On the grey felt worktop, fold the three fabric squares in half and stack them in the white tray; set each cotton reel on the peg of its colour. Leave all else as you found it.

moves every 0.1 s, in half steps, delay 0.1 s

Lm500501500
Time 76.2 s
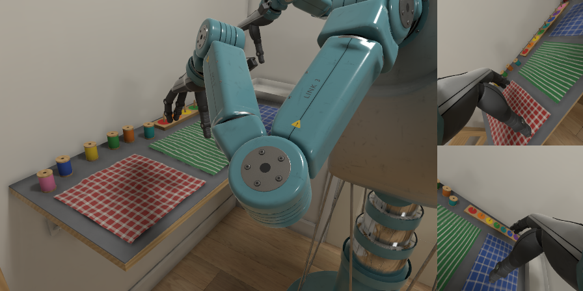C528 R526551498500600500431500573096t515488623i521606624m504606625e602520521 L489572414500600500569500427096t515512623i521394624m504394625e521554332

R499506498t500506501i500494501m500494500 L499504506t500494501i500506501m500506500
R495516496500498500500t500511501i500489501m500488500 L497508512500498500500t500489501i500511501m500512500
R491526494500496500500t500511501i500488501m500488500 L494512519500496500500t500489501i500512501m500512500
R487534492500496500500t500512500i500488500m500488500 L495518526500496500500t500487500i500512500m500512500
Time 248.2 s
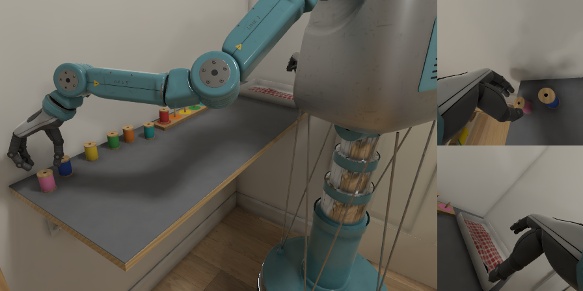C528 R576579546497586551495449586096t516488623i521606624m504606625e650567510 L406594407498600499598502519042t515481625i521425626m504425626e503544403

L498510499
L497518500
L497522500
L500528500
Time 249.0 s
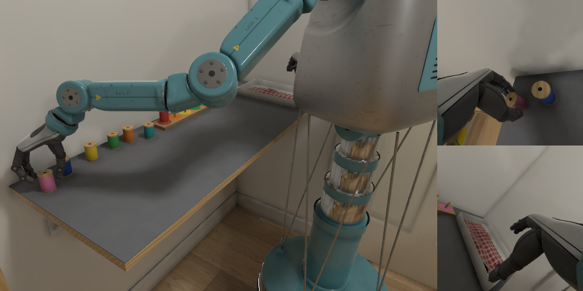C528 R576579546497586551495449586096t516488623i521606624m504606625e650567510 L406604407498600499598502519042t515481625i521425626m504425626e502545407

hold
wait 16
Lt500495500i500507500m500505500
Lt500494500
Li500508500m500506500
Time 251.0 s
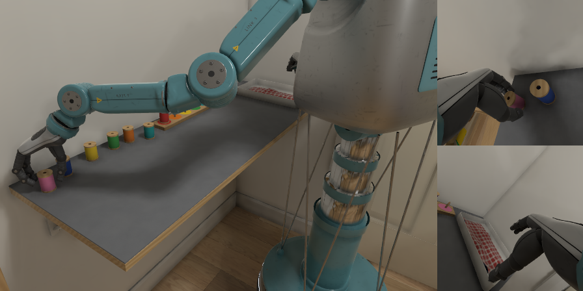C528 R576579546497586551495449586096t516488623i521606624m504606625e650567510 L406605407498600499598502519040t515481625i521426626m504425626e502545407

Lt500495500i500508500m500506500
Lt500496500i500508500m500506500
Lt500500499i500502499m500506500
Lm500506500
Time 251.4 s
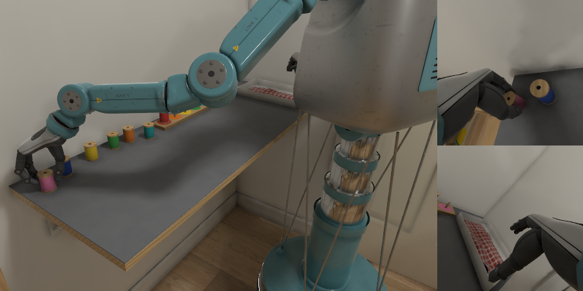C528 R576579546497586551495449586096t516488623i521606624m504606625e650567510 L406605407498600499598503519028t515477625i521434627m504433626e502545407

Lt500494499i500507498m500501499
Lt501489499i500509499
hold
Lt501490498m500501499
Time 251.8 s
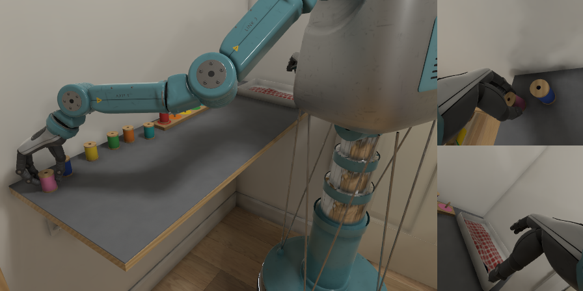C528 R576579546497586551495449586096t516488623i521606624m504606625e650567510 L406605407498600499598502519027t515477625i522436626m504435625e502545407

Lt501491498
hold
hold
hold
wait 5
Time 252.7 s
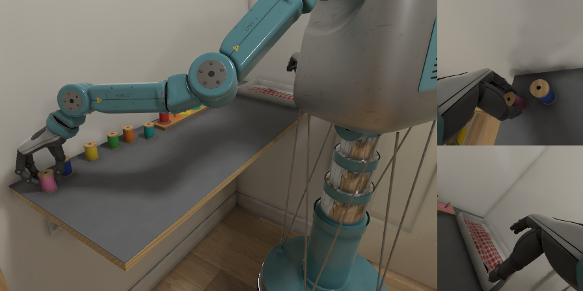C528 R576579546497586551495449586096t516488623i521606624m504606625e650567510 L406604407498600499598503519027t515477625i522436627m504434625e502545407

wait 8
L500490500
L500478500
L500464500
L502450504
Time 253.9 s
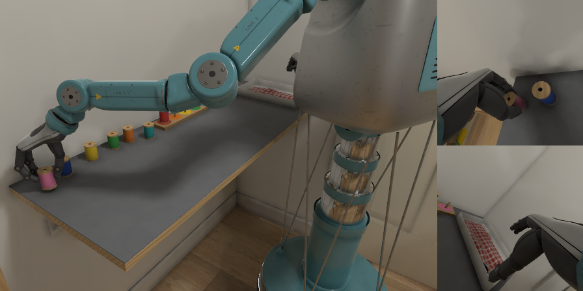C528 R576579546497586551495449586096t516488623i521606624m504606625e650567510 L406600407497600499598503519027t515477625i522436627m504434625e503544405

L510440516
L520436529t502491499
L535446549501502498500
L545460566501506498500t503490498i499509497
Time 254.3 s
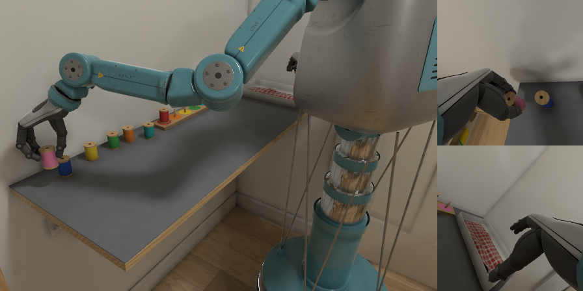C528 R576579546497586551495449586096t516488623i521606624m504606625e650567510 L409588412497600499598503519027t515477625i522436627m504434625e505545403

L551474574500512500500t502489498m501502500
L551484577500520500500
L553490578501524498500
L552492579501526498500
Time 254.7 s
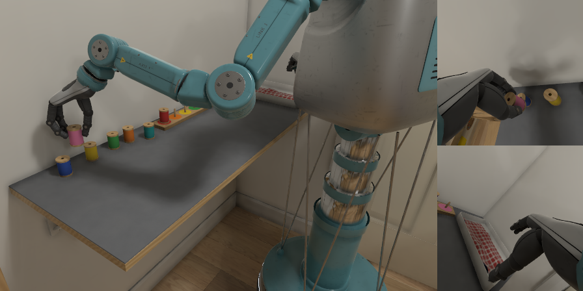C528 R576579546497586551495449586096t516488623i521606624m504606625e650567510 L420583427497600500600503508026t516476625i522436626m505435625e511549402

L552494579501528498500
L552494579500528500500
L552496579500528500500e508504499
L552496579501528498500
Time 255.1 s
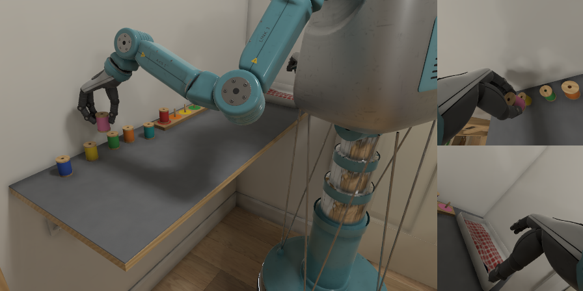C528 R576579546497586551495449586096t516488623i521606624m504606625e650567510 L433582447497600500599503485026t516476625i522436626m505435626e516552402

L550498578501528498500
L549498580501528498500
L551498581501528498500
L552500579500526500500
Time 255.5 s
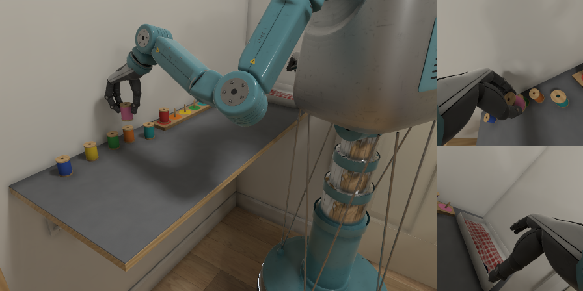C528 R576579546497586551495449586096t516488623i521606624m504606625e650567510 L442581462498600501594502467026t516476625i522436626m505435626e516553403

L550500578502526501500
L550500578503528500500
L551500581501528498500
L551500581500526500500
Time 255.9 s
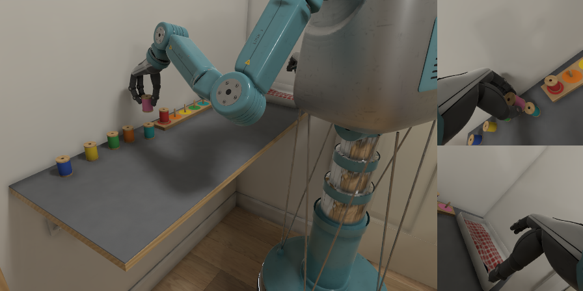C528 R576579546497586551495449586096t516488623i521606624m504606625e650567510 L454581480498600502586503448026t516476625i522436626m505435626e515554408

L549500580500526500500
L549502580501526498500
L549502580501526498500
L551502581501526498500
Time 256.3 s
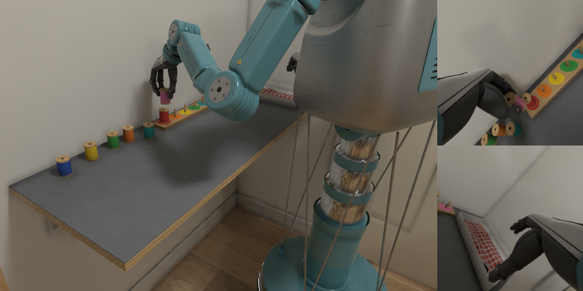C528 R576579546497586551495449586096t516488623i521606624m504606625e650567510 L466582500498600502572503431026t516476625i522436626m505435626e511556418

L551502581501526498500
L549502580502524501500
L549502580502524501500
L549502580501524498500
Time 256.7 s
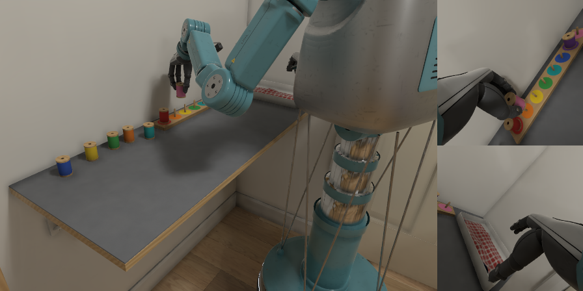C528 R576579546497586551495449586096t516488623i521606624m504606625e650567510 L477582517498600502558503419026t516476625i522436626m505435626e510558430

L549502580501524498500
L549502580500524500500
L549502580502524501500
L548504581503524500500
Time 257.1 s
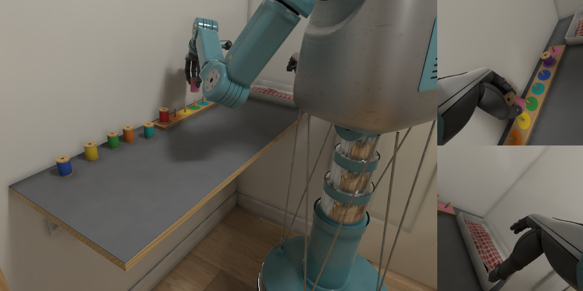C528 R576579546497586551495449586096t516488623i521606624m504606625e650567510 L486583533499600502544503410026t516476625i522436626m505435626e509558440

L548504581501522498500
L548504581500522500500
L548506581502520501500
L548506581502520501500
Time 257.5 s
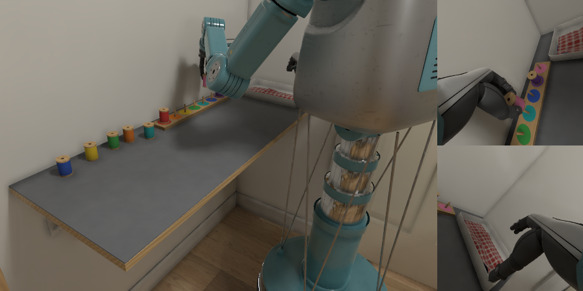C528 R576579546497586551495449586096t516488623i521606624m504606625e650567510 L497584551499600503528503404026t516476625i522436626m505435626e511557455

L548506581501518498500
L546506580501516498500
L544508573500512500500e510472562
L540510565502508501500e499466553
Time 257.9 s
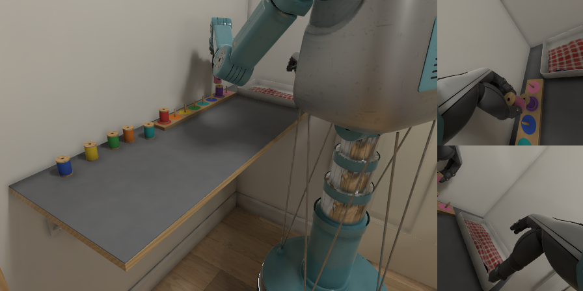C528 R576579546497586551495449586096t516488623i521606624m504606625e650567510 L508586570500600503515503401026t516476625i522436626m505435626e516551474

L532510556e500466546
L525512548e510474542
L520516536
L514518527
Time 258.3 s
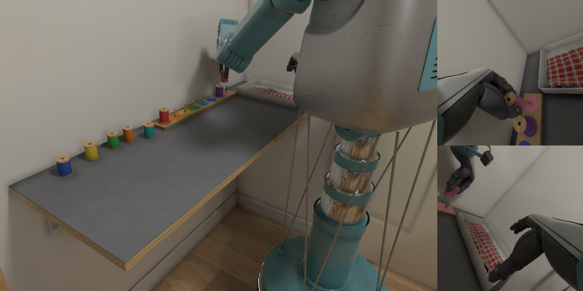C528 R576579546497586551495449586096t516488623i521606624m504606625e650567510 L514588581500600503514503401026t516476625i522436626m505435626e517545483

L509516515
L503512505
hold
L500502500
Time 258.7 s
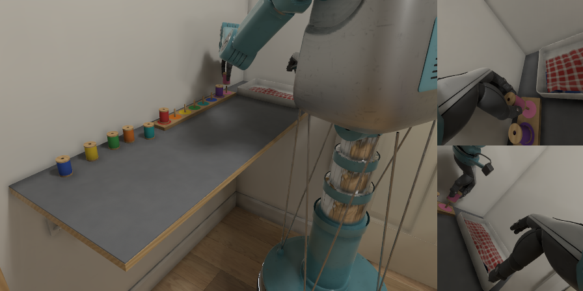C528 R576579546497586551495449586096t516488623i521606624m504606625e650567510 L515591583500600504514504401026t516476625i522436626m505435626e519544485

hold
hold
hold
L500500500
hold
Li499508498m500503499
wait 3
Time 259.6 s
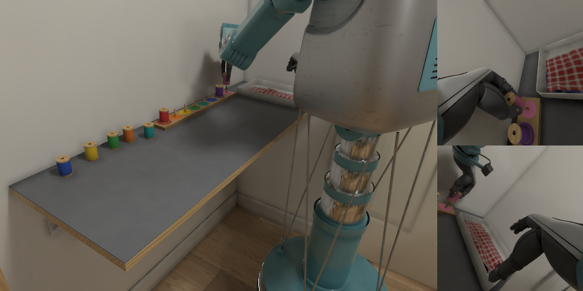C528 R576579546497586551495449586096t516488623i521606624m504606625e650567510 L515591583500600504514504401026t516476625i521436626m505435625e519544485

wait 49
Lt500489497i500507498
hold
hold
hold
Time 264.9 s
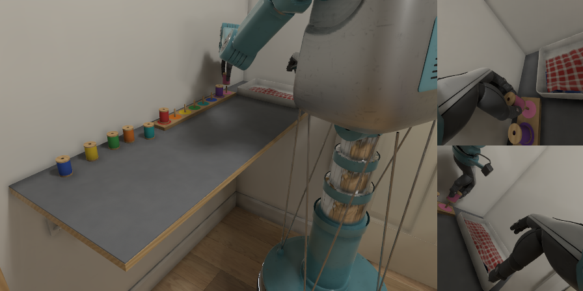C528 R576579546497586551495449586096t516488623i521606624m504606625e650567510 L515591583500600504514504401026t515476624i522436626m505435626e519544485

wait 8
Lt502489498m499503499
hold
hold
hold
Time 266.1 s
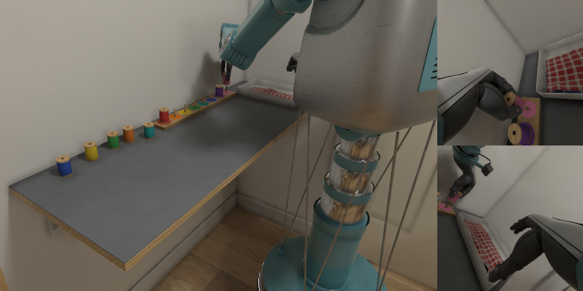C528 R576579546497586551495449586096t516488623i521606624m504606625e650567510 L515591583500600504514504401026t515476624i522436626m504435625e519544485

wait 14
L502502501498500499500
L503504500
L503504500
L500506500
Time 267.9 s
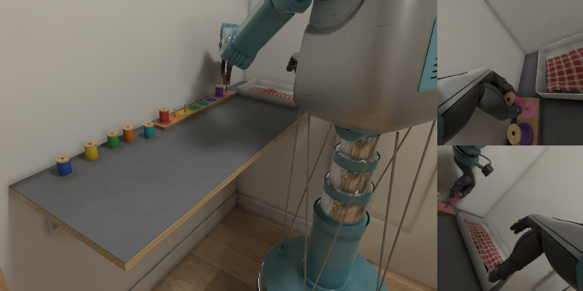C528 R576579546497586551495449586096t516488623i521606624m504606625e650567510 L516592583500600503514503401026t515476624i522436626m503435625e519544485

L500508500
L500512500
L500514500
L500516500
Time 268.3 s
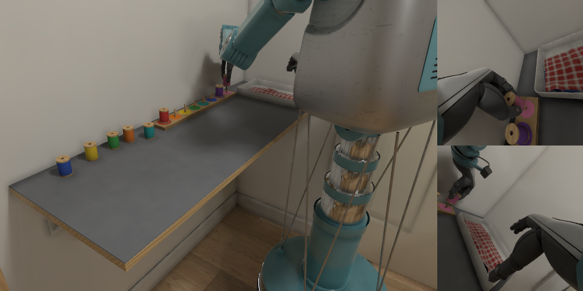C528 R576579546497586551495449586096t516488623i521606624m504606625e650567510 L516594583500600503514503401026t515476624i522436626m503435625e520544485

L500518500
L500520500
L500518500
L500516500
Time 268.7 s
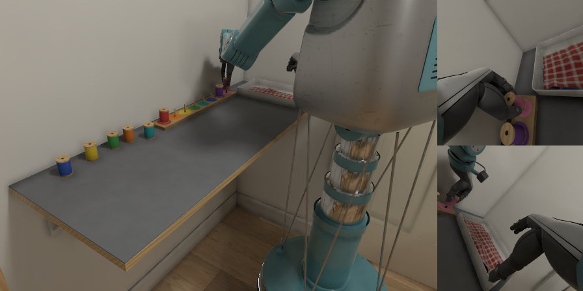C528 R576579546497586551495449586096t516488623i521606624m504606625e650567510 L516598583500600503514503401026t515476624i522436626m503435625e521545485

L500514500
L500510500i499508498m501504498
L500506500
hold
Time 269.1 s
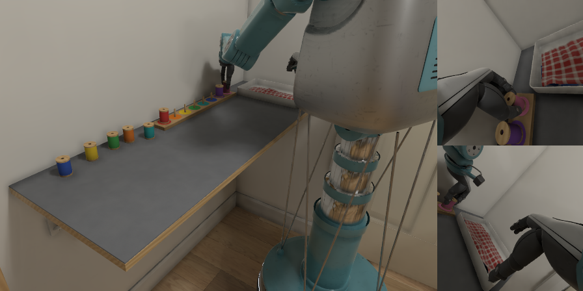C528 R576579546497586551495449586096t516488623i521606624m504606625e650567510 L516600583500600503514503401026t515476624i522436626m503435625e522545486

hold
hold
hold
hold
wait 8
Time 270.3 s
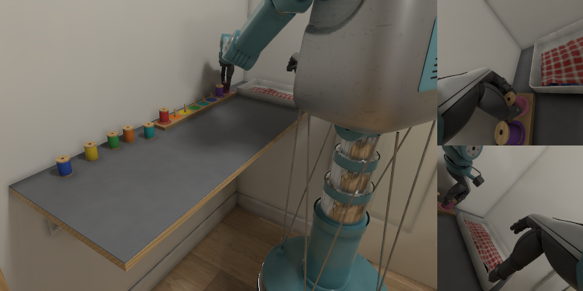C528 R576579546497586551495449586096t516488623i521606624m504606625e650567510 L516601583500600503514503401026t516476624i522436626m504435625e522545486

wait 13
Lt500491498i499506498m500502499
Lt500497500i500502500m500501500
Lt500501500i500499500m500499500
Lt500501500i500499500m500499500
Lt500502500i500498500m500498500
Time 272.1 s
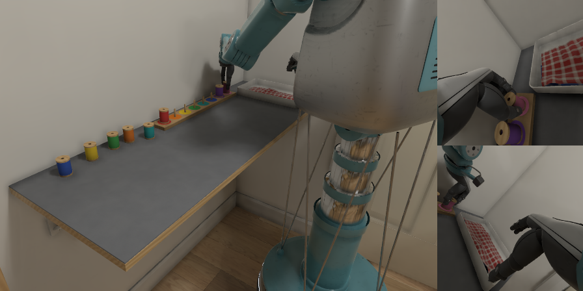C528 R576579546497586551495449586096t516488623i521606624m504606625e650567510 L516601583500600503514503401028t515477625i522435627m504434625e522545486

Lt500502500i500498500m500497500
Lt500505500i500494500m500495500
Lt500506500i500490499m500492500
Lt500503500
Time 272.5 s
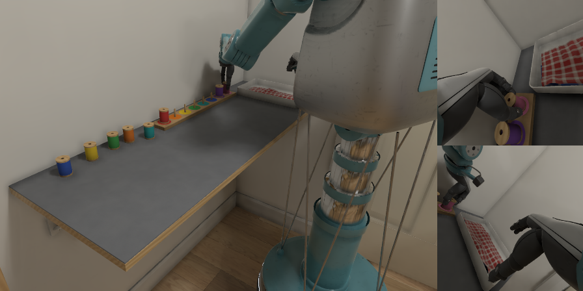C528 R576579546497586551495449586096t516488623i521606624m504606625e650567510 L516601583500600503514503401033t515480625i522432626m504431625e522545486

Lt500500499i499495499
Lt500499500
Lt500499500
hold
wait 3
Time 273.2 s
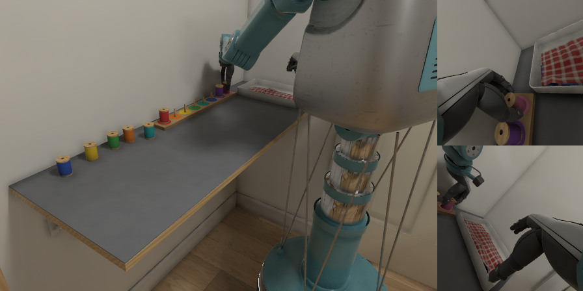C528 R576579546497586551495449586096t516488623i521606624m504606625e650567510 L516601583500600503514503401042t515482625i521425625m504425625e522545486

Li500501500
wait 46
Rt500506502i500494501m500498500 L500490500
Rm500495500 L501478498
L498464496
Rt500503501m500499500 L493454489
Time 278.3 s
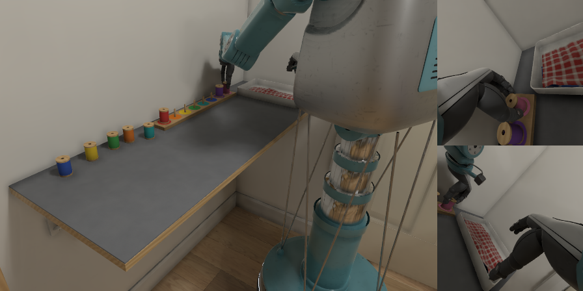C528 R576579546497586551495449586096t515491624i521601625m504604625e650567510 L516598583500600503514503401042t515482625i521425625m504425625e521545485

Rt500506501i500497501m500500501 L482452471
Rt500501500i500500501m500498500 L474456449
Ri500501500 L464466433498494499500
L457478422498486499500
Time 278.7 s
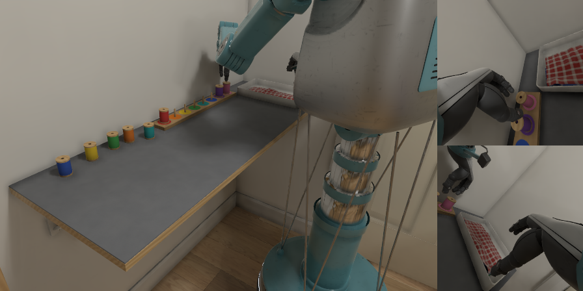C528 R576579546497586551495449586089t516497625i521598626m504602626e650567510 L512588576500600503514503401042t515482625i521425625m504425625e516547479

L454486417498480499500
L454490417500476500500
L452494419500474500500
L451496420498472499500
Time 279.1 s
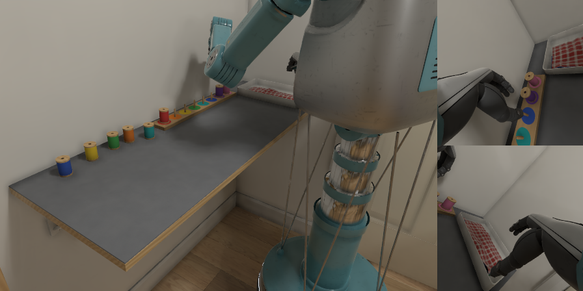C528 R576579546497586551495449586090t515495625i521600625m504600625e650567510 L501584557500600504530503405042t515482625i521425625m504425625e508553459

Ri500499500 L451496420498472499500
L451498417497472500500
L449500419499472502500
L451500420500472500500
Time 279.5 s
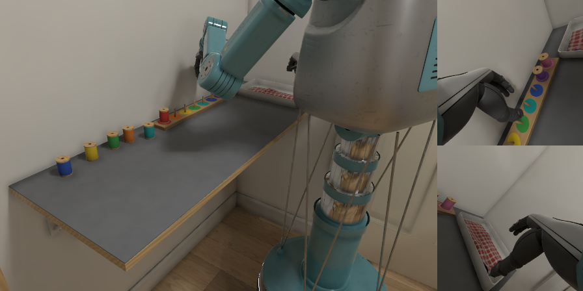C528 R576579546497586551495449586090t515495625i521599625m504600625e650567510 L491583539500600503549503413042t515482625i521425625m504425625e505555444

L449500419498472499500
L448500421497472500500
L448500421499472502500e491490437
L448502421500472500500e494488437
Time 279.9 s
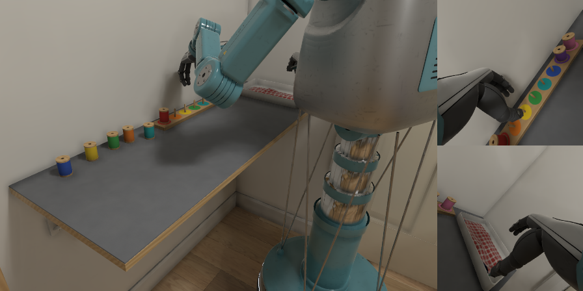C528 R576579546497586551495449586090t516495625i521599625m504600625e650567510 L481583523499600502564502424042t515482625i521425625m504425625e505555433

L448502421500472500500e499488440
L448502421497472500500
L448502421497474500500
L447502422500474500500
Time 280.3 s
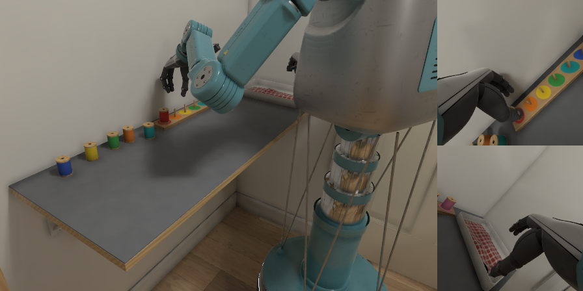C528 R576579546497586551495449586090t516495625i521599625m504600625e650567510 L468584504499600502581502441042t515482625i521425625m504425625e504551417

L447502422500474500500
L447502422499474502500
L447504422499474502500
L445504421499474502500
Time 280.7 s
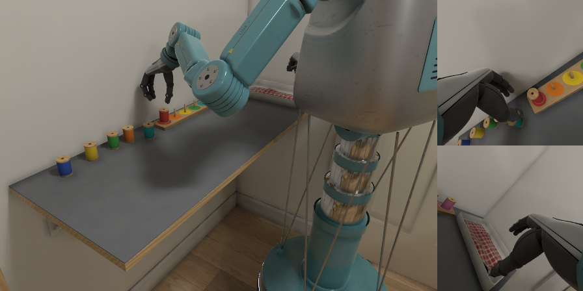C528 R576579546497586551495449586090t516495625i521599625m504600625e650567510 L457584487498600502591502458042t515482625i521425625m504425625e507549407

L445504421497474500500
L446504424498474499500
L446504424500474500500
L444504422499476502500e505488478
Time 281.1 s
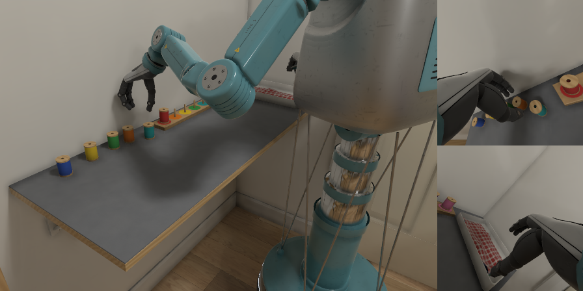C528 R576579546497586551495449586090t516495625i521599625m504600625e650567510 L446585472498600501596502474042t515482625i521425625m504425625e508548403

L444506422499478502500e499486482
L443506424499478502500
L443506424500478500500
L443506424500478500500
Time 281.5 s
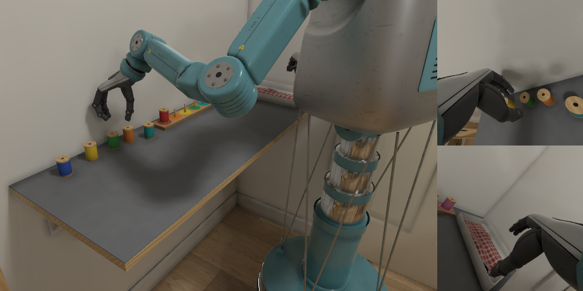C528 R576579546497586551495449586090t516495625i521599625m504600625e650567510 L432586453498600501600502493042t515482625i521425625m504425625e509545398

L442508426499480502500
L443508427499482502500
L447508432499486502500
L453510440499492502500
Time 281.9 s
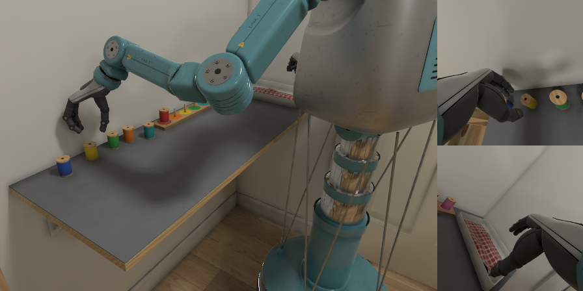C528 R576579546497586551495449586090t516495625i521599625m504600625e650567510 L420588436498600501600502507042t515482625i521425625m504425625e506543398

L459512449499496502500
L464514459
L472518468
L480518477
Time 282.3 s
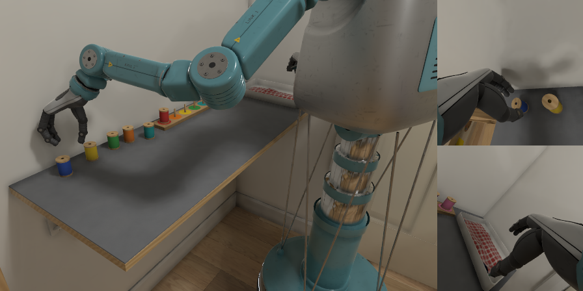C528 R576579546497586551495449586090t516495625i521599625m504600625e650567510 L412590427498600500599502510042t515482625i521425625m504425625e504541399

L490518487
L497514498
L500508500
hold
